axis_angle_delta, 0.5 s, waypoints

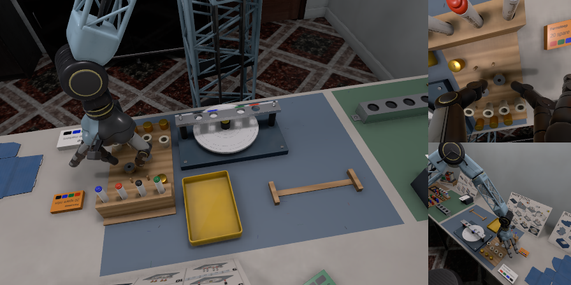R 518 -496 48, 0 -1 -100, -45 -90 1, 47, tips 0 -37 176, 30 125 156, 0 34 178, -30 124 157. Base. Camera 1010 -391 620, -62 18 -77, 34 94 -6

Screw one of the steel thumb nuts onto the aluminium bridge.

position: 0.0 0.0 -2.5; rotation: 0.72 0.56 0.40 0.1; gripper: 3.1; thumb: 0.0 0.6 -0.1; index: 0.0 -0.2 0.2; middle: 0.0 -0.7 -0.1; ring: 0.0 -0.1 0.1
base: 0.0 0.0 0.0
